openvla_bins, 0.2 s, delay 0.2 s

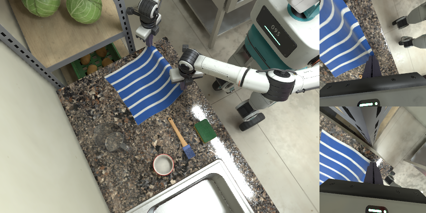R -51 -305 1218, -2 28 96, 55 -80 24, 2. L 107 -90 1147, 1 30 96, 98 -21 6, 2. Camera 1147, -3 -30 -95

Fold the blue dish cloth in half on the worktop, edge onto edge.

132 116 88 126 123 128 0 132 115 89 126 120 130 0
